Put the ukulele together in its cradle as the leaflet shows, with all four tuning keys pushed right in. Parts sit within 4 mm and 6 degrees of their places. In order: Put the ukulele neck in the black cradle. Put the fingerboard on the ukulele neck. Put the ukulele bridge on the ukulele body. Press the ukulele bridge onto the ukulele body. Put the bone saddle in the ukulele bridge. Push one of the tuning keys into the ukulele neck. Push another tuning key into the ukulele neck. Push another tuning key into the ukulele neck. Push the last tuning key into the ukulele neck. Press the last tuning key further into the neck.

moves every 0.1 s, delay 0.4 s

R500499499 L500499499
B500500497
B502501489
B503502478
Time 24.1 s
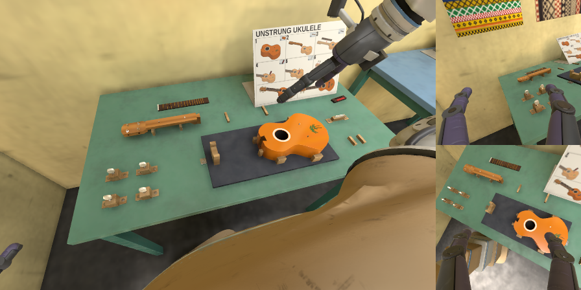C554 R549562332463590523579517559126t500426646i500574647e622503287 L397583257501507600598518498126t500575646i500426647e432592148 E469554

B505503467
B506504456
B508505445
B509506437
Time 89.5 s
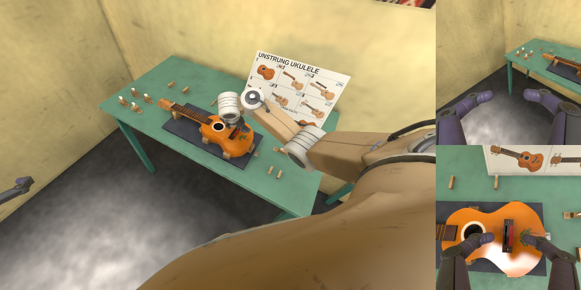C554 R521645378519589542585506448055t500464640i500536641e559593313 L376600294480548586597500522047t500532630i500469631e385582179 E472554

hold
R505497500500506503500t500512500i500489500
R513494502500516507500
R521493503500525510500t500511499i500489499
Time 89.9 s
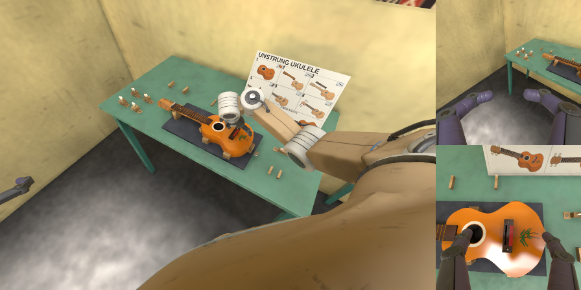C554 R521645378519589542585506448126t500426646i500570647e559593313 L376600294480548586597500522047t500532630i500469631e385582179 E472554

R526495503499531511500t500507499i500491499
R527498502499534512500t500506500i500490500
R527499501499535512500t500506500i500488500
R528501500499535512500t500506500i500488500
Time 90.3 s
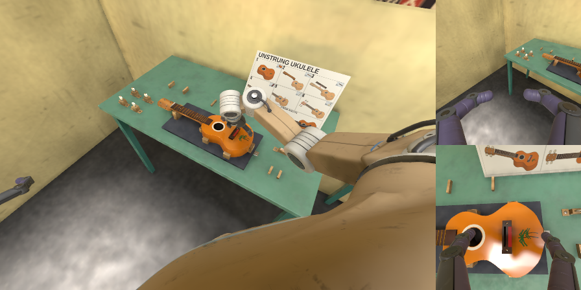C554 R523645378519590540579510440113t500435647i500565648e559594312 L376600294480548586597500522047t500532630i500469631e385582179 E472554

R527502499499535511500t500507500i500489500
R526502498498535510500t500507500i500488500
R526503497498535511500t500507500i500488500
R526504495498534511500t500508500i500488500
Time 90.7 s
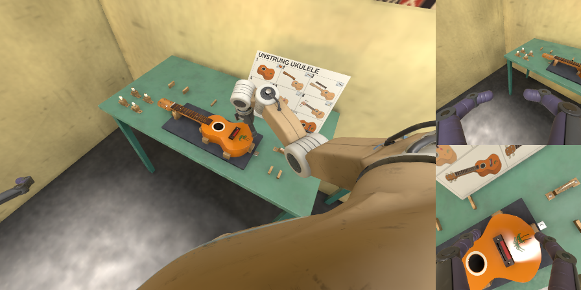C554 R533644379520594529540520411093t500443646i500553647e559596309 L376600294480548586597500522047t500532630i500469631e384582179 E472554

R525504494498535510500t500508500i500488500
R524505494497536510500t500508500i500488500
R524505493497535510500t500510500i500488500
R523505492496534510500t500512500i500487500
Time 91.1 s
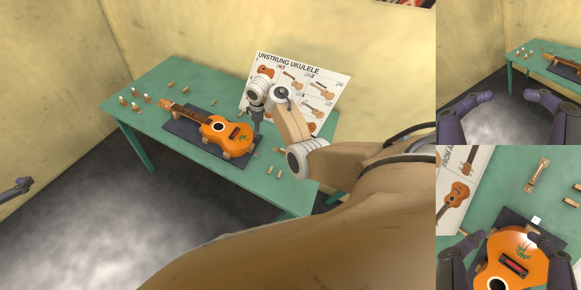C554 R544645378515597517488519403071t500452646i500540647e559597307 L376600294480548586597500522047t500532630i500469631e384582179 E472554

R521505492496534510500t500512500i500494500
R520506491495535511500t500512500i500494500
R519506491495535510500t500512500i500496500
R519505491494535510500t500502499i500496499
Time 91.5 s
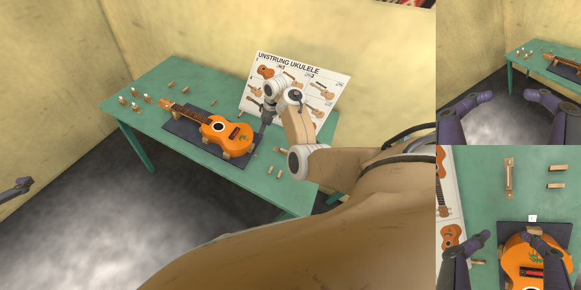C554 R554648376506600508439510421048t500462646i500526647e560598306 L376600294480548586597500522047t500532630i500469631e384582179 E472554

R518505490493534511500t500504498i500491497
R517506490493534511500t500502499i500498499
R516506490492534511500t500507499i500494498
R515505490492534512500t500508498i500492497
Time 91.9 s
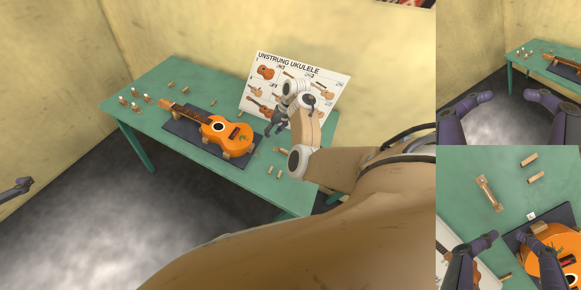C554 R562651372492600501408493461025t500477646i500518647e560599305 L376600294480548586597500522047t500532630i500469631e384582179 E472554

R514504490492533512500t500509498i500489496
R513504490491533512500t500498501i500504501
R511504491490532513500t500497503i500510504
R511504492490532514500i500511504
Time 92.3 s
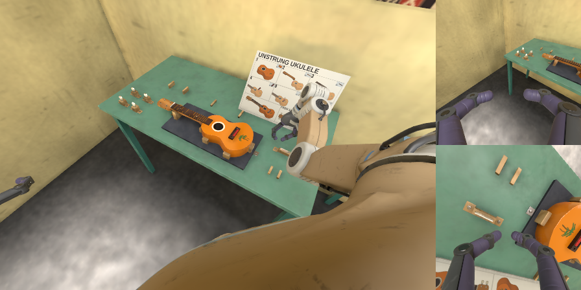C554 R568654368475597499404475511015t500481645i500513645e560599305 L375600294480548586597500522047t500532630i500469631e384582179 E472554

R511503492490531514500
R511503492489531515500
R509502494489530516500
R508502495488530518500
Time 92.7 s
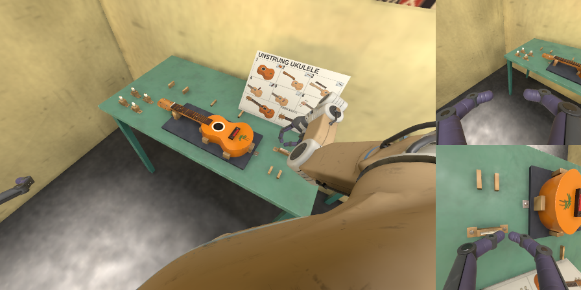C554 R573656365457590503427463558009t500484645i500510645e561598306 L375600294480548586597500522047t500532630i500469631e384582179 E472554

R508501495488529518500e516494507
R508501495488529519500
R508501496488529520500
R508501497488527520500
